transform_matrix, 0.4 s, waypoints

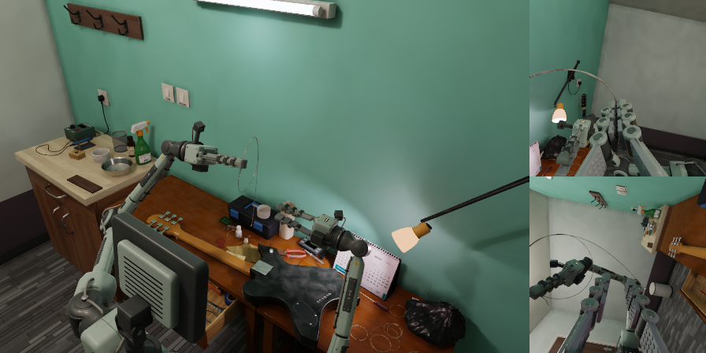R 585 -14 1125, -7 100 4, -4 4 -100, 24. L 488 70 1305, 6 -99 13, -92 0 40, 0. Camera -167 -493 1788, 69 51 -52, 60 -80 3
right matrix: 0.997 -0.038 -0.069 0.585 0.070 0.038 0.997 -0.014 -0.036 -0.999 0.041 1.125; gripper: 0.024
left matrix: 0.397 -0.916 0.060 0.488 0.142 -0.004 -0.990 0.070 0.907 0.402 0.128 1.305; gripper: 0.000

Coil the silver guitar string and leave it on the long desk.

right matrix: 0.884 0.441 -0.154 0.607 0.133 0.079 0.988 -0.013 0.448 -0.894 0.011 1.125
left matrix: 0.404 -0.913 0.061 0.484 0.141 -0.003 -0.990 0.071 0.904 0.409 0.128 1.307
